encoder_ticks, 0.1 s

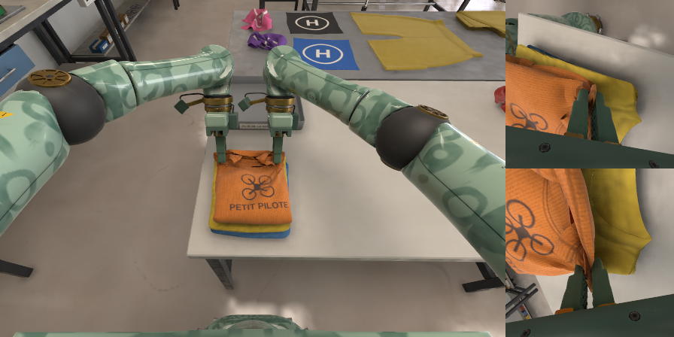R joints 82 3 -77 46 140 -137 5, 517 -63 70, -46 0 -89, 89 1 -46, 8. L joints 93 6 -104 48 154 -118 -9, 517 79 72, -47 -1 -88, 88 0 -47, 6. Torso joints 289. Base. Head 0 54. Camera 159 0 515, 59 0 -81, 0 -100 0
2984,2085,1176,2567,3636,489,2102,8,3111,2118,860,2599,3801,709,1941,6,289,0,0,2048,2047,2663

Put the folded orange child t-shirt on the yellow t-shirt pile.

2989,2078,1178,2550,3639,486,2100,24,3113,2113,860,2587,3808,701,1940,24,289,0,0,2048,2047,2662
